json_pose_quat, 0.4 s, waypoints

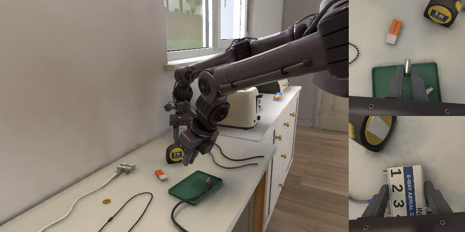R 592 -126 25, 0 34 -94, 87 -47 -17, 56. L 538 142 85, 35 -31 -88, -67 -74 0, 10. Base. Camera 457 796 422, 17 -94 -29, -99 -16 -5
{"right": {"position": [0.592, -0.126, 0.025], "rotation": [0.149, -0.852, -0.495, -0.086], "gripper": 0.056}, "left": {"position": [0.538, 0.142, 0.085], "rotation": [0.086, 0.905, -0.348, 0.228], "gripper": 0.010}, "base": [0.000, 0.000, 0.000]}

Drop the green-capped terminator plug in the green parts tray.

{"right": {"position": [0.591, -0.125, 0.023], "rotation": [0.150, -0.852, -0.494, -0.084], "gripper": 0.047}, "left": {"position": [0.544, 0.200, 0.056], "rotation": [0.094, 0.894, -0.376, 0.225], "gripper": 0.000}}
